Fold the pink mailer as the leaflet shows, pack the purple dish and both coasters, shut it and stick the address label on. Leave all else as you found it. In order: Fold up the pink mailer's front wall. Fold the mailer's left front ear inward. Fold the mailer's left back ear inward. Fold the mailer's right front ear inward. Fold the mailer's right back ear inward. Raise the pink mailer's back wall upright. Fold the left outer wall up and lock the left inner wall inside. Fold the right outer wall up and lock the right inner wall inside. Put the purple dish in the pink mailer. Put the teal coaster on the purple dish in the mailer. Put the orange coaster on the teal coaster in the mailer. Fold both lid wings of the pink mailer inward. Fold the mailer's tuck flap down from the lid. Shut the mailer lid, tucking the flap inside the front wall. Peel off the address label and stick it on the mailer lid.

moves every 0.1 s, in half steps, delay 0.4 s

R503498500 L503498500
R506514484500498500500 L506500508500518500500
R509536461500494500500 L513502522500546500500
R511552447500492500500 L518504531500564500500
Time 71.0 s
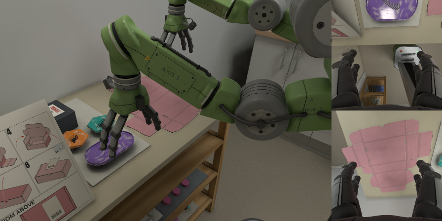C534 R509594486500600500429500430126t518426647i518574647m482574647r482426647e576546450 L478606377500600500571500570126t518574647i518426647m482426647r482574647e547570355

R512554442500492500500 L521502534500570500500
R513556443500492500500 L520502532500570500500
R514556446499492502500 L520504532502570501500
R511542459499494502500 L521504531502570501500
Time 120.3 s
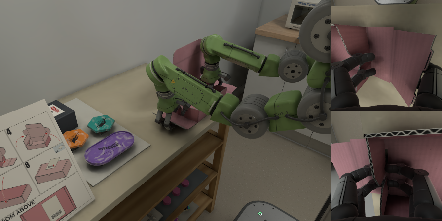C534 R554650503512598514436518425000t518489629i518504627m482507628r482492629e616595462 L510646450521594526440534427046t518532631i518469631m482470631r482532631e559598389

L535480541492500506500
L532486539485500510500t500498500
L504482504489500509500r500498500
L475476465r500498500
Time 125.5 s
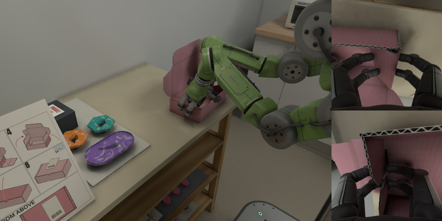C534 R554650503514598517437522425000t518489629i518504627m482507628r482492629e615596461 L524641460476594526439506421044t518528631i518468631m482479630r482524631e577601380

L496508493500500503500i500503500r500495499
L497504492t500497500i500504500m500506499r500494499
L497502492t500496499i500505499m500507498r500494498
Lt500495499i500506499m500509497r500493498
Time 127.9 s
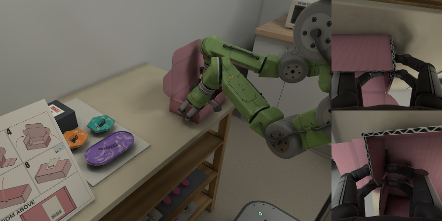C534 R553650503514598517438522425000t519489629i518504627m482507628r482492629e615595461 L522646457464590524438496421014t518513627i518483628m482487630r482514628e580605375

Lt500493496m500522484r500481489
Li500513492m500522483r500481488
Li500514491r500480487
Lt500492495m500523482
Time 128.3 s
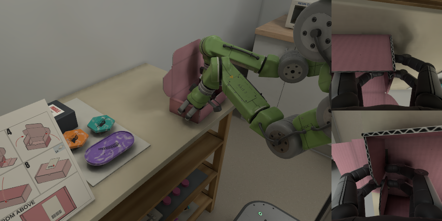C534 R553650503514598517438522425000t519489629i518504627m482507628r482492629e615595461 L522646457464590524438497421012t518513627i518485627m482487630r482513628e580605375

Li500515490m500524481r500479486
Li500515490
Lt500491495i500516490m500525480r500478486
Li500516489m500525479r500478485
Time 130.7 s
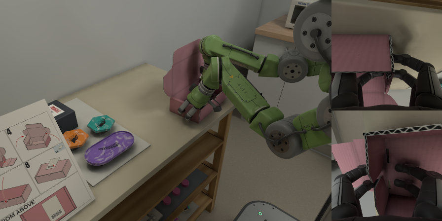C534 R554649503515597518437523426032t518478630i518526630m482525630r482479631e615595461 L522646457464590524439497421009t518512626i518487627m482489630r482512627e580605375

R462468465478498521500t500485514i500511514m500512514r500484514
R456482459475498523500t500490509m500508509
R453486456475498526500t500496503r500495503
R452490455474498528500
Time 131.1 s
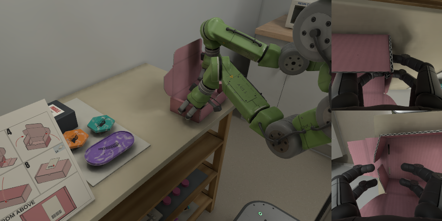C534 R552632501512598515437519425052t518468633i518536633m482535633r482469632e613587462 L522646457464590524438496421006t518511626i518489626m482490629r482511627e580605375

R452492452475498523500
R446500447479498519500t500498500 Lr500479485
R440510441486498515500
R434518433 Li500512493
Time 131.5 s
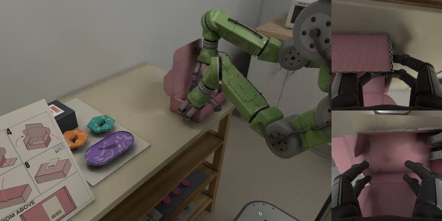C534 R542627493495600498437496423077t518454647i518547646m482547647r482453646e613584462 L522646457464590524438496421005t518511626i518489626m482490629r482511627e580605375

R440520436
R465512462
R491502486
hold
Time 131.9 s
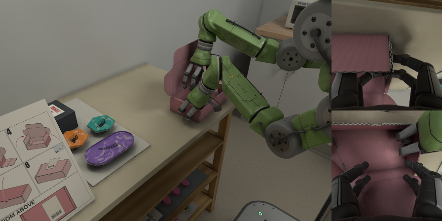C534 R529627481481597483440475424078t518453646i518547647m482547647r482453646e610585462 L522646457464590524438496421005t518511626i518489626m482490629r482511627e580605375

R504498501
hold
hold
R501500501
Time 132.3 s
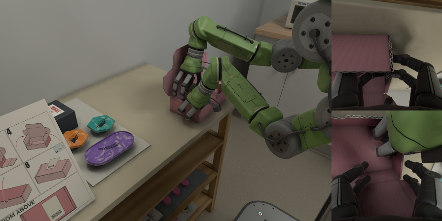C534 R521630472481597483440475424078t518453646i518547647m482547647r482453646e605585460 L522646457464590524438497421005t518511626i518489626m482490629r482511627e580605375

hold
hold
hold
R504510501
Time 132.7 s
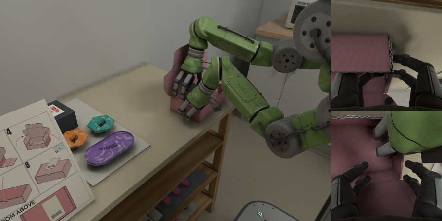C534 R521630472480597483440474424078t518453646i518547647m482547647r482453646e605585460 L522646457464590524438496421005t518511626i518489626m482490629r482511627e580605375

R506520503 Lt500495497i500508495m500521481r500482488
R509526505499502501500 Lt500497499i500505498m500519484r500485491
R509528508 Lt500495497i500507496m500521482r500482488
R513530509 Lt500493496i500510494m500523479r500479485
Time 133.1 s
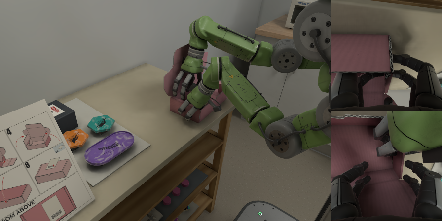C534 R521630473480597483440474424078t518453646i518547647m482547647r482453646e605585460 L522646457464590524438496421005t518511626i518489626m482490629r482511627e580605375

R515536511i500496501 Lt500492495i500511493m500524478r500479484
R512534508i500492501e503520500 Le500498500
R510532504504500493500i500488502m500492501
R507528501i500485502m500489501
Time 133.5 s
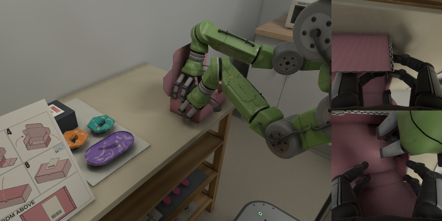C534 R522634474478596482440472425083t518453646i518552646m482550646r482453646e607587460 L522646457464590524438496421005t518511626i518489626m482490628r482511627e580605375

Ri500483503m500487502
Ri500481503m500486502
R507528501i500479502m500485502
Ri500478502m500484502
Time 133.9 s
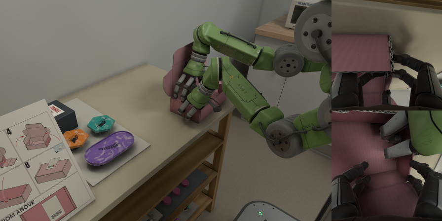C534 R523635475476595480441469425089t518453646i518557645m482555645r482453646e608590461 L522646457464590524438496421005t518511626i518489626m482490628r482511627e580604375

Ri500477502m500484502 Lr500478484
Ri500476502m500483501
Ri500475501m500482501
Ri500474501m500482501
Ri500473501m500481501 Lt500493496i500510494m500523479r500480485
Ri500473500 Lt500497498i500505497m500519483r500484489
R511534505i500472500m500481500 Lt500501500i500499500m500515488r500489493
R513536507i500471500m500480500 Lt500503501i500495502m500512490r500493495
Lt500504502i500493503m500510492r500495497
Ri500470499 Lt500504502i500497500m500508493r500496498
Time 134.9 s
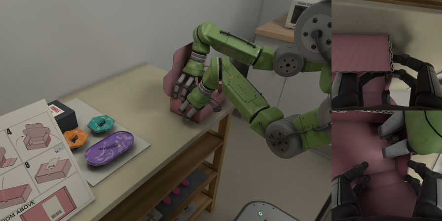C534 R522635474475595479442468425084t518453647i518552646m482551647r482453646e608589461 L522646457464590524438497421005t518511626i518489626m482490629r482511627e580604376

R513536507i500469499m500479499 Lt500502501i500498499m500505497r500498499
Ri500468499 Lt500501500i500499499m500504497r500499499
Ri500467499m500478499 Lt500501500i500498500m500503498r500499499
Lt500499500i500501500m500506497r500496499
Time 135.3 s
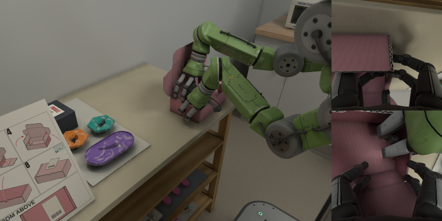C534 R522635474475594479442468425083t518453646i518552646m482550647r482453646e608589461 L522646457464590524438496421012t518513627i518485628m482490629r482511627e580604376

Ri500466498m500478499 Lt500495500i500504500m500509497r500493499
Ri500466498 Lr500494499
Ri500465497m500478498 Lt500497500i500502500
Ri500465497m500478498 Lm500508496
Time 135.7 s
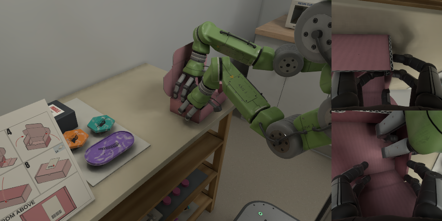C534 R522635474475594478442468426083t518453646i518551646m482549647r482453646e608589461 L522646457464590524438496421016t518516628i518483627m482489629r482512628e580604375

R515540511i500464497m500478498
R516542512m500478498
R517546514i500463496
R519550515
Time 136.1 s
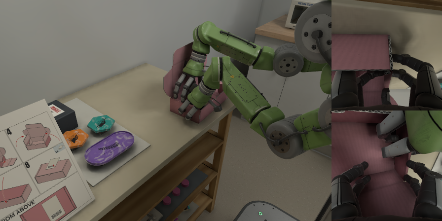C534 R522635474475594478441468426082t518453646i518551647m482548647r482453646e608589461 L522646457463590525438496421009t518512628i518487627m482489630r482511629e580604375

Ri500462496m500477498
Ri500461496
Ri500459495
Rm500475498
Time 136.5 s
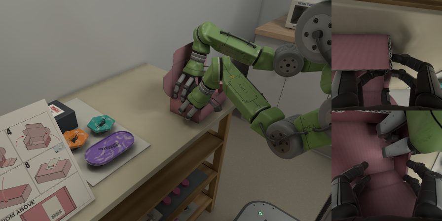C534 R522635474475594478442467426082t518453646i518551646m482548647r482453646e608590462 L522646457463590525438496421009t518511628i518487627m482489630r482510629e580604375

Ri500458495 Lm500508496r500496498
Lm500504498r500498499
Rm500474498 Lm500500499r500501500
Ri500458494 Lt500501500i500499500m500499500
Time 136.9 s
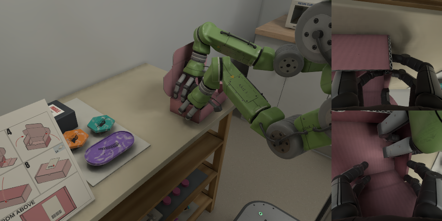C534 R522635474474594477442466426083t518453646i518552646m482549646r482453646e609590462 L522646457463590525438496421009t518511628i518487627m482489631r482510629e580604375

Lt500502500i500498500m500499500r500502500
Ri500457494m500473498 Lt500503500i500497500m500498500r500502500
Lt500505500i500495500m500497499r500504500
Lt500509502i500491502m500489499r500510501
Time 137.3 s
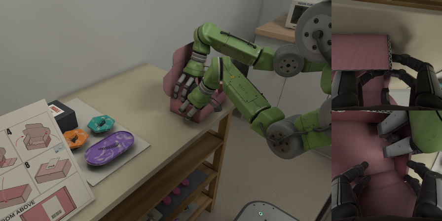C534 R522635474474594477442466426083t518453646i518552646m482549646r482453646e609590462 L522646457463590525438496421009t518511628i518486627m482488631r482511629e580604375

Ri500457493 Lm500491500
Rm500472497 Li500496502
Ri500457493 Li500499502m500498500
Rm500475498 Lt500501500
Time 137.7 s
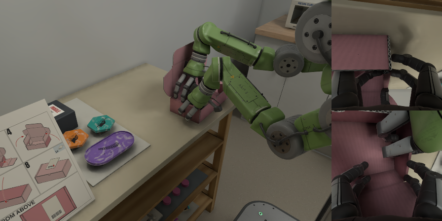C534 R522635474474594477442466426083t518453646i518551646m482549646r482453646e609590462 L522646457463590525438496421018t518516628i518482627m482485631r482514629e580604375

Lr500501500
Ri500460494
hold
R513538507
R508522500i500461495m500476499
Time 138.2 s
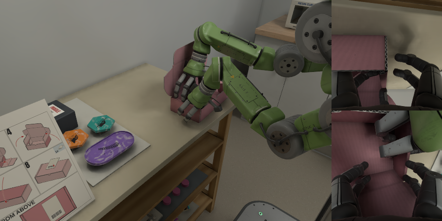C534 R522635475474594478442466426080t518453646i518548646m482546646r482453646e609590462 L522646457463590525438496421030t518523630i518477630m482477631r482522630e580604375

R504506496m500478499
R503494491t500501500i500476495m500487497r500502500
R524480509511500491500t500507496i500501499m500500490r500507495
R554464536511500494500t500511491i500511500m500503486r500513488 Li500503499m500504499
R573464554511498491500t500512487i500515501m500507491r500513486 L499480499488500489500
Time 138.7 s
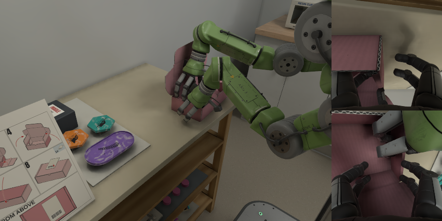C534 R521634474475595479441468426069t518452646i518537646m482536646r482453646e608589462 L522646457464590525438497421031t518523630i518476631m482476631r482523630e580604375

R580476564511498485500t500509488m500504494r500504493 L497450503471498473500i500501500m500502500
R579490571509498481500t500501497m500501498r500503495 L501432501459496467500
R578500575506498481500i500502500 L508428491451496471500
R576504577507498487500t500498502 L497438462449496488500m500499500
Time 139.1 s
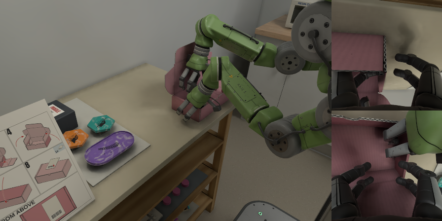C534 R528629479480597485439475425058t518462640i518536646m482529634r482464638e610587461 L522646457465591523438496422030t518523630i518477630m482476630r482523630e580604375

R575506578505498491500t500501499 L475452433449496507500
R573508577t500503497 L475482439465496511500
R572512578503500497500t500504497i500499500m500499499r500501499e519516523 L488508469485498508500e496492504
R569522578t500506501i500484498m500490496r500510496 L497524492
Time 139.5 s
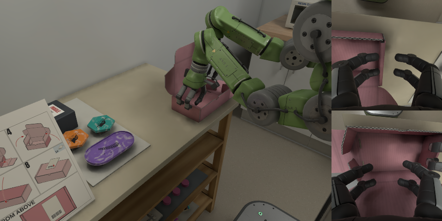C534 R545627494491599490438487423062t518465634i518543646m482531631r482469631e615584464 L523632455484598493438485423029t518523630i518477631m482478631r482523630e570592393

R565530577503500497500t500499501i500497496m500501500r500499500 L500526500
R555544565t500499499i500495488m500503501r500497501 L500522500
R544560549t500500498i500496490m500503501r500497501 L501520499
R528568529t500507499i500486500m500488495r500512495 L503522497
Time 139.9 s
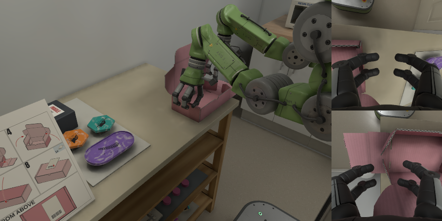C534 R561629512493599492438490422058t518469632i518542646m482530630r482470630e621586468 L518630445479594473441466427029t518523630i518477631m482477631r482523630e569585396

R513572509t500500499i500502497m500501500r500499500 L503526497i500497501
R503552503t500499500i500500494m500503502r500497502 L503526497i500494502
Rt500496500i500503493m500508503r500493503 Li500492503m500496502
Ri500501496
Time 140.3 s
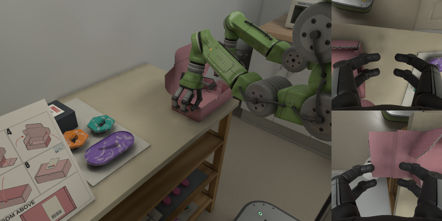C534 R571640525494600492438490422046t518470631i518532636m482529630r482471630e624591472 L518634445478594474441466426026t518523630i518481629m482479630r482523630e569587395

R499500499m500502500r500498500 Li500490504m500495503
Li500489504m500494503
Li500488504
L506522503493502502500i500488504m500494502
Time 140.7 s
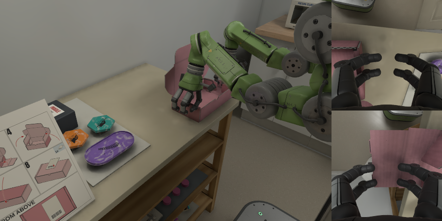C534 R572649526495600493438491422045t518469631i518530631m482530631r482470631e625596472 L518635445479595476441468426024t518523630i518482628m482480629r482523630e569588395

L509528514493508502500i500487505m500493503
L508524518493512504500i500493503m500497501
L508508512m500502499
L506504503i500500499
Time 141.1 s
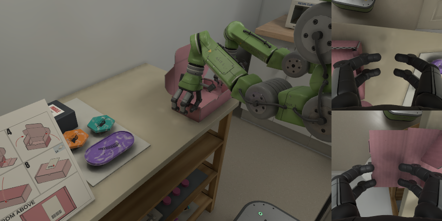C534 R572649525494600493438491422046t518469631i518531631m482531631r482469631e625596472 L518635445480595476441469426025t518523630i518481629m482479630r482523630e569588395

Li500501499
Li500502499
Ri500501500 Li500503499
Li500503499
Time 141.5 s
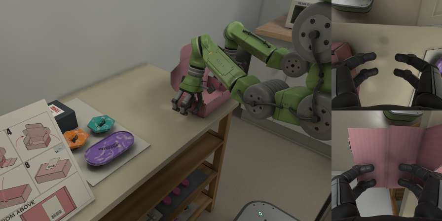C534 R572649526494600493438491422046t518469631i518531630m482531631r482469631e626596472 L519639448478594475436467430035t518523630i518472633m482475631r482523630e569590396

L503492503503500503500i500503499
L505464518513502498500
L507446539525502493500
L509460561532502492500
L511486570532502492500
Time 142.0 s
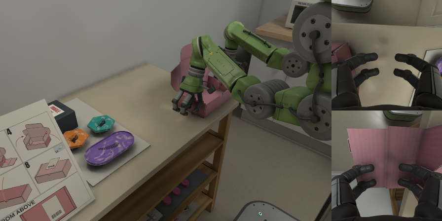C534 R572649526494600493438491422047t518469631i518531630m482531631r482469631e626596472 L519639448478594475436467430032t518523630i518475631m482477631r482523630e569590397

L512506572532502492500
L512524563529502492500
L509542544520502494500
L499548518511500497500
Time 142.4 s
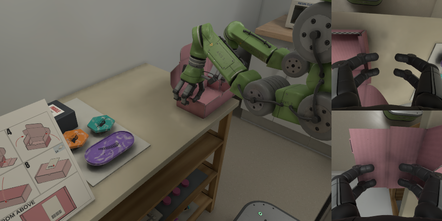C534 R572649526494600493438491422047t518469631i518531630m482531631r482469631e626596472 L521631459482598493434483427030t518523630i518476631m482477631r482523630e568588397

L487530491
L476510473
L473500464
L473500464
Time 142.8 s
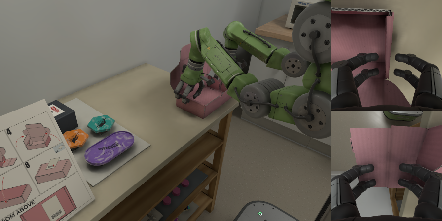C534 R572649526494600493438491422047t518469631i518531630m482531631r482469631e626596472 L523638472487599510433499426030t518523630i518476631m482477631r482523630e567591399

L472500466
L478498471499500501500
L498492487494500503500
L521480498487500502500
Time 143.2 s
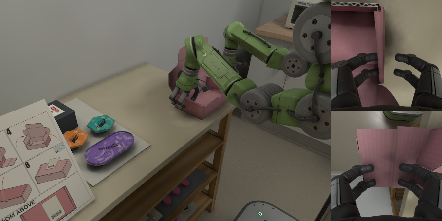C534 R572649526494600493438491422047t518469631i518531630m482531631r482469631e626596472 L518640466487599512433500426030t518523630i518476631m482477631r482523630e567594396

L531458490473500502500
L527444468461498504500e497458533
L512450434455496513500
L499468419460496517500
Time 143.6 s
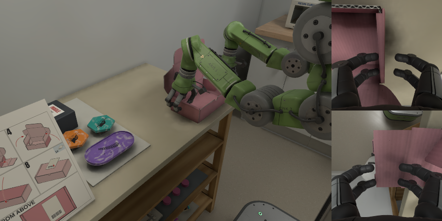C534 R572649526495600493438491422047t518469631i518531630m482531631r482469631e626596472 L515639462486599509433497426030t518523630i518476631m482477631r482523630e567594394

L498486443475498512500
hold
hold
hold
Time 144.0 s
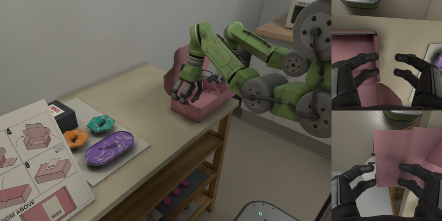C534 R572649526494600493438491422047t518469631i518531630m482531631r482469631e626596472 L519629452480596482436473429030t518523630i518476631m482477631r482523630e567587398

hold
hold
L501500496
hold
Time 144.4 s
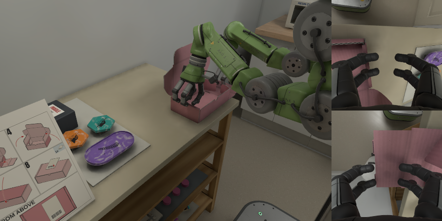C534 R572649526494600493438491422047t518469631i518531630m482531631r482469631e626596472 L518628447477594475437466430030t518523630i518476631m482477631r482523630e569585397

L501500496
hold
hold
L504508501
L507518504
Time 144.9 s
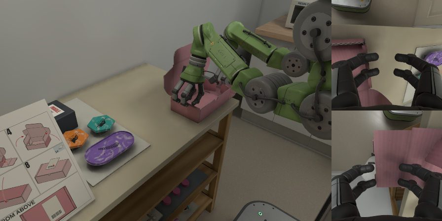C534 R572649526494600493438491422047t518469631i518531630m482531631r482469631e626596472 L518628447477594475437465430030t518523630i518476631m482477631r482523630e569585396

L507524504
L504522498
L503520497
L501522496499498499500
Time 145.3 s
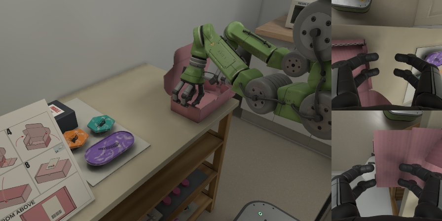C534 R572649526494600493438491422047t518469631i518531630m482531631r482469631e626596472 L519630447477594475437465430030t518523630i518476631m482477631r482523630e569586396

L500530494499498499500
L498534493
L497534492i500496504m500496503
Li500494505m500495504
